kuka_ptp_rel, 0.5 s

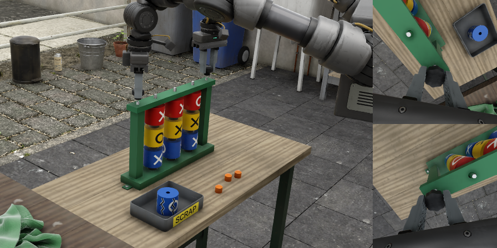R joints 121 -1 -125 83 -57 35 -155, 560 -42 295, 0 0 -100, 50 87 0, 29. L joints 111 17 -123 59 -78 31 155, 656 274 293, 0 0 -100, -44 90 0, 29. Torso joints 729. Base. Camera 56 1536 783, 31 -87 -38, -93 -36 6

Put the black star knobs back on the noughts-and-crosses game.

R: PTP_REL {A1 -1.14, A2 -0.03, A3 -0.21, A4 0.27, A5 0.50, A6 -1.26, A7 0.38}
R: GRIP(18.3)
L: PTP_REL {A1 -1.02, A2 0.28, A3 0.35, A4 0.22, A5 0.64, A6 -0.95, A7 0.36}
L: GRIP(17.8)
